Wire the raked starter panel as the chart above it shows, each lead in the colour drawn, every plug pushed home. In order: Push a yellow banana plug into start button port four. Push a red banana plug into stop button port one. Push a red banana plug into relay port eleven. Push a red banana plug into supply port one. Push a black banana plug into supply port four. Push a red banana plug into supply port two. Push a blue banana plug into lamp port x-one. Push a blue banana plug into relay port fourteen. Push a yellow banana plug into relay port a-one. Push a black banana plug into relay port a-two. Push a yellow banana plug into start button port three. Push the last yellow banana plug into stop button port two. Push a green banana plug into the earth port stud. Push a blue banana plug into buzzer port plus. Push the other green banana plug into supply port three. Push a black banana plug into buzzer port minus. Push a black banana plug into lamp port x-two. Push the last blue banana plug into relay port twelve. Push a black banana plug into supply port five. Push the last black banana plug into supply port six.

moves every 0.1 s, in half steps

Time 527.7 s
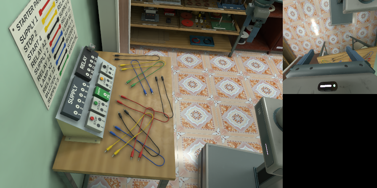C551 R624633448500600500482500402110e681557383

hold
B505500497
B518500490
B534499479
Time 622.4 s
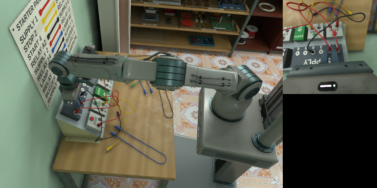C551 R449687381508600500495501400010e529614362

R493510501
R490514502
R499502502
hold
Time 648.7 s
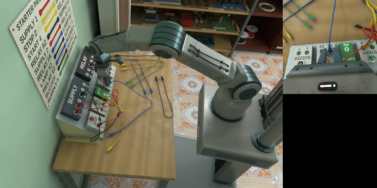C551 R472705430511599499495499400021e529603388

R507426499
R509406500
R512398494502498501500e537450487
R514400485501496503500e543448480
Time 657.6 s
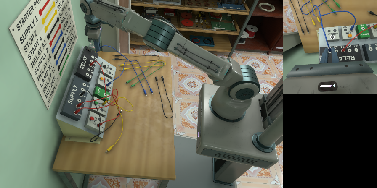C551 R457679462504600500496500400010e525615408

R487532505
R494514499
hold
R500500500
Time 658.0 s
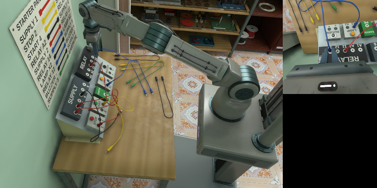C551 R455683462504600499495500400010e524618410

hold
hold
hold
R498500499
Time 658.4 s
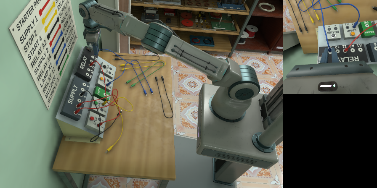C551 R456683462504600499495500400010e524618410

R496504500
R495510502
R494510504
R493510501
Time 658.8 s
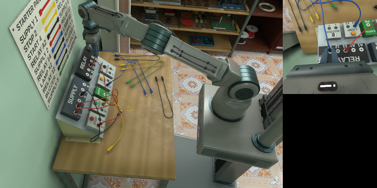C551 R454685462504600499495500400010e523620411

R493508501
R493508501
R493508501
R491512500
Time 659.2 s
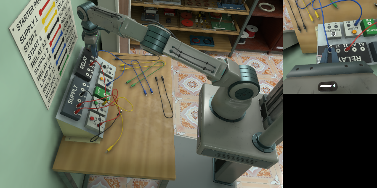C551 R453686462504600499495499400010e523622413

R491512500
R493510501
R491512500
R488516501
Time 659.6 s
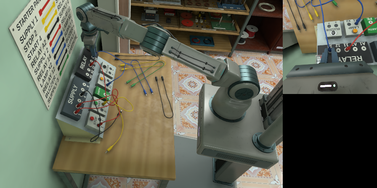C551 R452687462504600499495500400010e522624414

R488518501
R488516501
hold
hold
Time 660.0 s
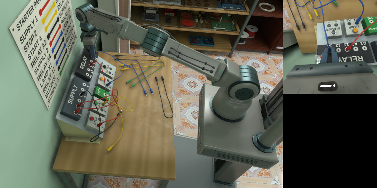C551 R452688462505600499495499400010e522626415

hold
hold
hold
R496508500
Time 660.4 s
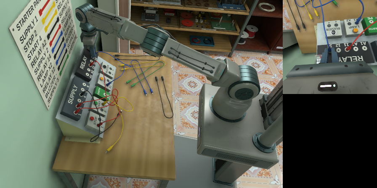C551 R452688462505600499495499400010e522626415

R500502500502500501511e497492483
R500500500e497498488
hold
R501498503499500502500
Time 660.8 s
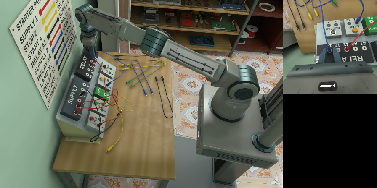C551 R451688462504600500495500400021e522626413

R502494501
R505472503
R508444502
R511422490502496501500
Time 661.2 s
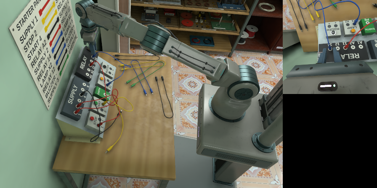C551 R453680462504600500495500400021e523622413

R517418468501492503500
R523444438501486507500
R530476414501480512500e529414388
R531494402500478513500e539418386
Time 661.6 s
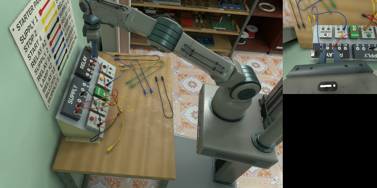C551 R458671448497600501508501400021e528606397

R535498399498482514479e549424402
R537500400497484516500
R535502399497484516500
R533500398497484516500
